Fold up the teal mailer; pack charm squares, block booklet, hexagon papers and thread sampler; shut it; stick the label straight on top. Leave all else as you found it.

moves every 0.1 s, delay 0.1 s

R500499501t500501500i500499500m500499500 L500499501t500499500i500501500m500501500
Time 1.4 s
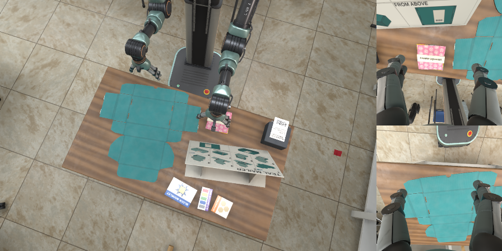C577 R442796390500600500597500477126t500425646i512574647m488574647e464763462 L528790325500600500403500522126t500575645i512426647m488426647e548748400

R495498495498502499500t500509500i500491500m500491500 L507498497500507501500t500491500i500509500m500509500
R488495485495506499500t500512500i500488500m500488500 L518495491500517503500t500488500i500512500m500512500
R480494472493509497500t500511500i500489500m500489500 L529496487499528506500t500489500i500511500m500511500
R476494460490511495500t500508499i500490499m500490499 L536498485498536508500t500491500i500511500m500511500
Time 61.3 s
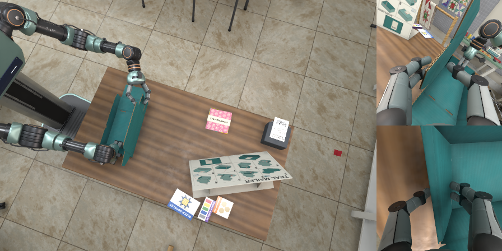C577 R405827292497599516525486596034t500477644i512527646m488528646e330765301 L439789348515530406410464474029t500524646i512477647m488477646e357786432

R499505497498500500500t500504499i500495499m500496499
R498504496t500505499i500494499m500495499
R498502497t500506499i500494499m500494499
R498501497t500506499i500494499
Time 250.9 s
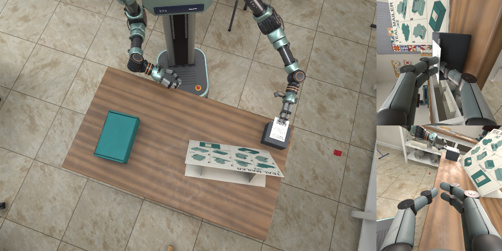C577 R485801379589536472481473406004t500489645i512510646m488510646e428798473 L620815332467521408507598520000t500507647i512491647m488491648e600777450

Lt500491495i500505497m500506496
Lt500489494i500507496m500508496
Lt500490495i500507497
hold
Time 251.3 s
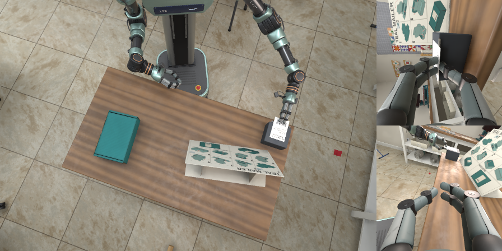C577 R485801379589536472481473406004t500489645i512510646m488510646e428798473 L620815332467521408507598520000t500506645i512492646m488492647e600777450

hold
L499489502
L499478502
L500468502
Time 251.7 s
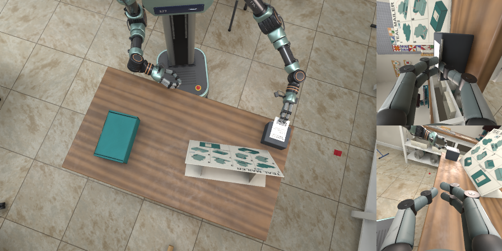C577 R485801379589536472481473406004t500489645i512510646m488510646e428798473 L620812332467521408507598520000t500505645i512492646m488492646e602775452

L499464502i500507497
L498466501
L498474501
L499484500
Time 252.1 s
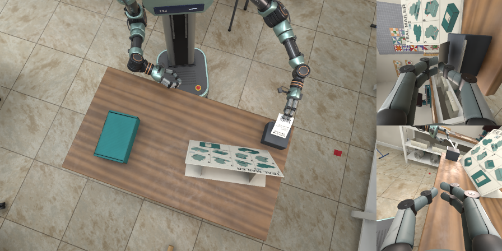C577 R485801379589536472481473406004t500489645i512510646m488510646e428798473 L620799332468521408507598520000t500505645i512492646m488492646e608770457

hold
hold
hold
hold
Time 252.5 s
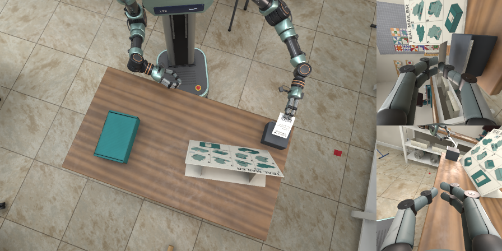C577 R485801379589536472481473406004t500489645i512510646m488510646e428798473 L620797332467521408507598520000t500505645i512492646m488492646e608769458

hold
hold
L500499502
hold
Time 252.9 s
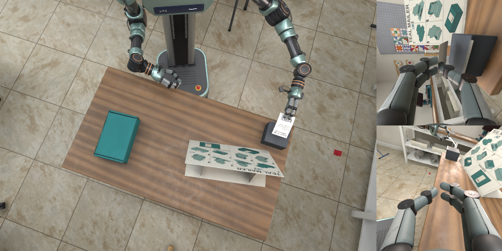C577 R485801379589536472481473406004t500489645i512510646m488510646e428798473 L620797332467521408507598520000t500505645i512492646m488492646e608769458

hold
L499498501
hold
L499490501
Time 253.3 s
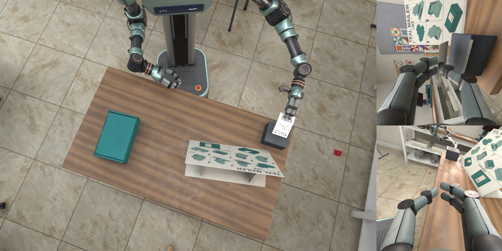C577 R485801379589536472481473406004t500489645i512510646m488510646e428798473 L620797332467521408507598520000t500505645i512492646m488492646e609769458

L499475501
L499472501
L499481501
L499493501
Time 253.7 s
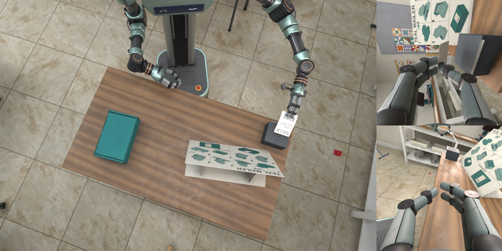C577 R485801379589536472481473406004t500489645i512510646m488510646e428798473 L621789332468521408507598520000t500505645i512492646m488492646e612764460

hold
hold
Lt500493496m500508496
hold
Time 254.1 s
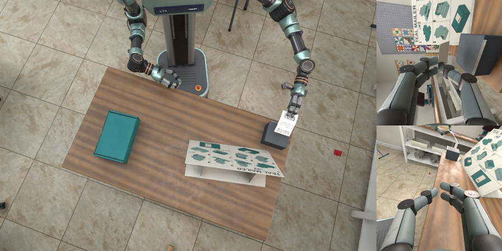C577 R485801379589536472481473406004t500489645i512510646m488510646e428798473 L621789332467521408507598520000t500505645i512492646m488492646e612764460

L499498501 B499498500
B496490500
B491480500
B485469500
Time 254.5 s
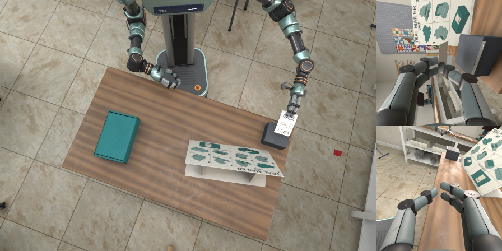C577 R482801380589537472481473406004t500489645i512510646m488510646e424798474 L618790333467521408506598520000t500505645i512492646m488493646e609764461

B481459499
B478451499
B475445499
B473442499
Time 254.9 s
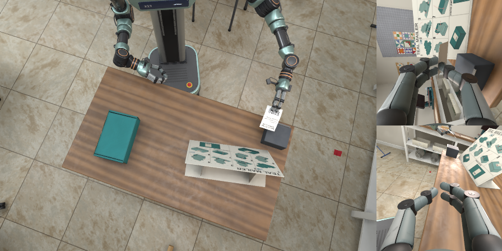C577 R461801388589536471480473406004t500489645i512510646m488510646e403798482 L596789341467521408507598520000t500505645i512492646m488493646e588764469

B472440499
B472439500
B472440500
B475445499
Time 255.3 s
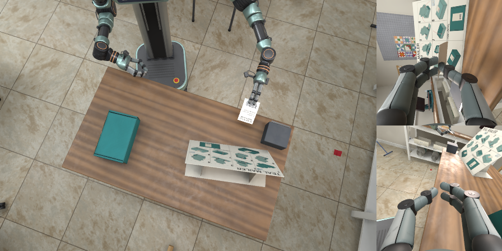C577 R434800398589536471480473406004t500489645i512510646m488510646e377798492 L569788351467521408507598519000t500505645i512492646m488493646e562764478

B476449499
B480457499
B484466500
B489475500
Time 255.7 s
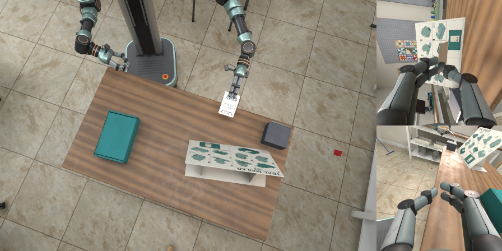C577 R413800405589536471480473406004t500489645i512510646m488510646e358798499 L549788358467521408507598519000t500505645i512492646m488493646e542764485

B494486500
B498494501
B499494506
B499487515
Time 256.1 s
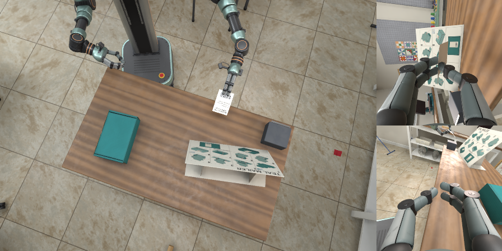C577 R410801407589536472481473406004t500489645i512510646m488510646e353798500 L546789360467521408507598520000t500505645i512492646m488493646e537764488

B498477524
B497469533
B496461541
Lt500493498i500508497m500507498 B496454549
